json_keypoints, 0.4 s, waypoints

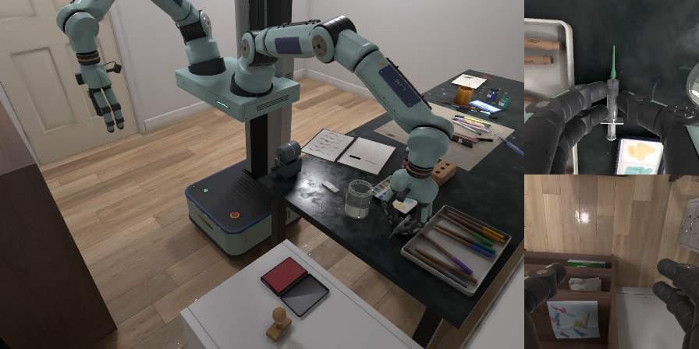R 622 118 957, 0 0 -100, 0 100 0, 107, tips 0 -66 177, 15 64 178, -15 64 178. L 148 926 772, 0 0 -100, 15 -99 0, 8, tips 0 16 177, 15 -12 178, -15 -15 178. Camera 883 1191 1443, -52 -61 -59, -76 65 -1
{"right": {"points": [621.9, 118.2, 1076.8, 621.9, 54.8, 956.8, 622.0, 181.6, 956.8], "thumb": [0.0, -65.7, 176.6], "index": [15.2, 63.6, 178.1], "middle": [-15.2, 63.6, 178.1]}, "left": {"points": [147.8, 926.9, 892.5, 150.1, 912.7, 772.5, 146.1, 940.1, 772.4], "thumb": [0.0, 16.5, 176.8], "index": [15.2, -12.4, 178.4], "middle": [-15.2, -15.1, 178.0]}}

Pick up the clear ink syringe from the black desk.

{"right": {"points": [586.7, 158.0, 1081.0, 565.6, 113.6, 959.1, 579.3, 219.8, 965.3], "thumb": [0.0, -54.8, 176.6], "index": [15.2, 51.9, 178.0], "middle": [-15.2, 51.9, 178.0]}, "left": {"points": [148.0, 925.5, 914.0, 149.3, 916.0, 794.0, 146.6, 935.8, 794.1], "thumb": [0.0, 9.3, 174.3], "index": [15.2, -7.4, 176.8], "middle": [-15.2, -11.1, 176.4]}}
